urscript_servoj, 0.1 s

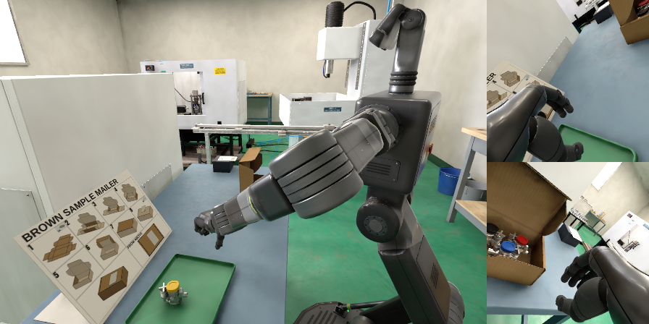R joints 30 65 -59 129 3 -56 73, 426 -233 943, 35 4 -94, 93 10 35, 21, tips 15 29 124, 21 64 125, 4 65 126, -13 66 121, -28 67 109. L joints 55 99 -95 115 -11 -1 87, 349 422 923, 25 -8 -97, -91 32 -26, 48, tips 15 -15 124, 24 -78 125, 6 -79 125, -10 -40 66, -22 -39 60. Torso joints 377. Base. Camera -150 851 1409, 61 -71 -34, -76 -65 -2
servoj([0.5182, 1.1426, -1.0306, 2.2554, 0.0449, -0.9728, 1.2721]) # right
rq_move(200) # right
set_thumb([0.015, 0.029, 0.124]) # right
set_index([0.021, 0.064, 0.125]) # right
set_middle([0.004, 0.065, 0.126]) # right
set_ring([-0.013, 0.066, 0.121]) # right
set_little([-0.028, 0.067, 0.109]) # right
servoj([0.9529, 1.7261, -1.6498, 2.0057, -0.1839, -0.0193, 1.5251]) # left
rq_move(128) # left
set_thumb([0.015, -0.015, 0.124]) # left
set_index([0.024, -0.078, 0.125]) # left
set_middle([0.006, -0.079, 0.125]) # left
set_ring([-0.010, -0.040, 0.066]) # left
set_little([-0.022, -0.039, 0.060]) # left
set_torso([0.377])
set_base([0.000, 0.000, 0.0000])

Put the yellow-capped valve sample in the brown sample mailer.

rq_move(199) # right
set_index([0.022, 0.064, 0.125]) # right
set_middle([0.004, 0.065, 0.125]) # right
servoj([1.0658, 1.7440, -1.7348, 1.8061, -0.1810, 0.2804, 1.4465]) # left
rq_move(127) # left
set_ring([-0.010, -0.040, 0.065]) # left
set_little([-0.021, -0.039, 0.060]) # left
set_base([0.000, 0.000, -0.0002])
